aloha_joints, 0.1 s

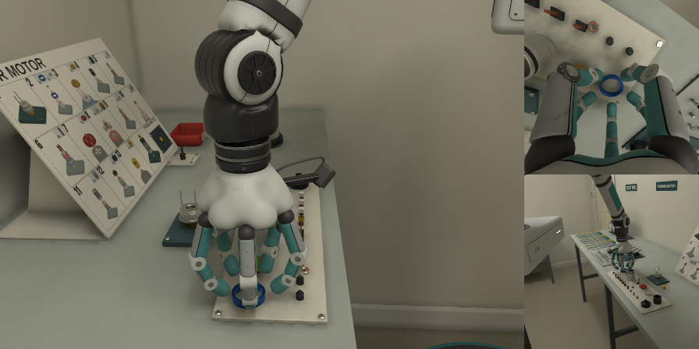R joints -57 63 83 0 34 -25, 382 495 886, 0 0 -100, 13 99 0, 52, tips 0 -34 147, 32 -10 147, 19 27 147, -20 27 147, -32 -10 147. Torso joints 861. Camera 161 889 1212, 42 -82 -39, -90 -44 -3
[-0.993, 1.100, 1.454, -0.001, 0.588, -0.442, 0.33, 0.000, -0.034, 0.147, 0.032, -0.010, 0.147, 0.019, 0.027, 0.147, -0.020, 0.027, 0.147, -0.032, -0.010, 0.147, 0.861]

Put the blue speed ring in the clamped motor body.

[-0.992, 1.133, 1.429, -0.001, 0.578, -0.443, 0.33, 0.000, -0.034, 0.147, 0.032, -0.010, 0.147, 0.020, 0.028, 0.147, -0.020, 0.028, 0.147, -0.032, -0.010, 0.147, 0.861]
